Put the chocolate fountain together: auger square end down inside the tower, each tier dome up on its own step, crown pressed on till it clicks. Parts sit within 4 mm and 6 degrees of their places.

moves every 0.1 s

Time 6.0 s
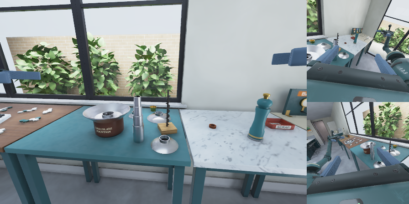C517 R552499304417507556556500583110e632557250 L426508325594507534534494406110e377567265 E495517

hold
R500498500 L500498500
R500494500e500494500 L500494500e500494500
R500488500e500488501 L500488500e500488500
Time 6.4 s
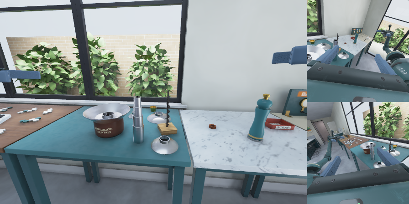C517 R552498304417507556556500583110e632557250 L426508325594507534534494406110e377567265 E495517

R500482500e500482500 L500482500e500482500
R500477500e501476498 L500477500e500478501
R500475500e501473497 L500475500e500476502
R500479500e500478499 L500479500e500480501
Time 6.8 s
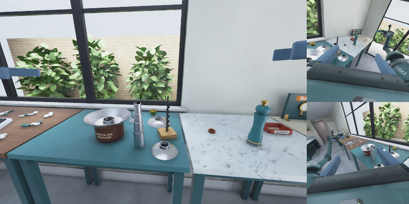C517 R552496304417507556556500583110e633555250 L426506325594507534534494406110e377566266 E495517

R500482500e500483500 L500482500e500482500
R500482500e500482500 L500482500e500482500
R500483500e500483500 L500483500e500483500
R500483500e500483500 L500483500e500483500
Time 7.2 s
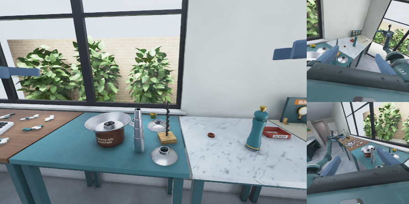C517 R552496304417507556556500583110e633554249 L426506325594507534534494406110e377565266 E495517

R500484500e500484501 L500484500e500484499
R500483500e500483501 L500483500e500483499
R500482500e500483501 L500483500e500482499
R500479500e500479500 L500479500e500479500
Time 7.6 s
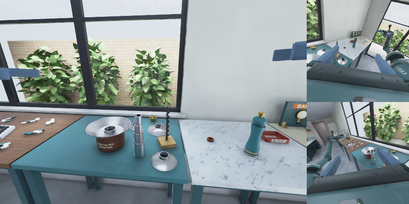C517 R552497304417507556556500583110e633556250 L426507325594507534534494406110e377567266 E495517

R500480500e500480500 L500479500e500479500
R500480500e500481500 L500480500e500480500
R500480500e500480500 L500480500e500480500
R500479500e500479500 L500479500e500480500
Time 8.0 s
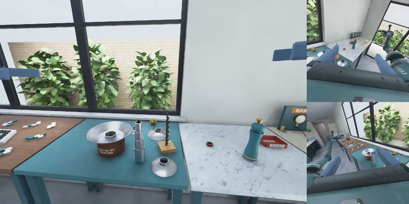C517 R552497304417507556556500583110e633554250 L426507325594507534534494406110e377566266 E495517

R500481500e500481500 L500481500e500481500
R500482500e500483500 L500482500e500482500
R500483500e500484501 L500483500e500483499
R500486500e499488503 L500486500e500485498
